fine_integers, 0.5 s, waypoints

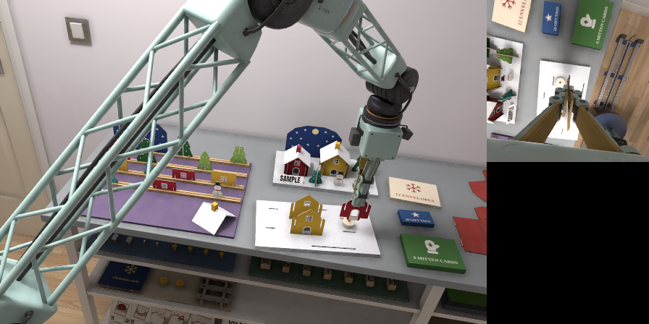R 678 -584 142, -1 1 -100, -99 -13 1, 1. Camera -255 -398 857, 81 12 -57, 18 -98 5
67799,-58360,14200,-23627,20688,172,99

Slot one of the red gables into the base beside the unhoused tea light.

67855,-58241,10033,-23741,20608,13,0
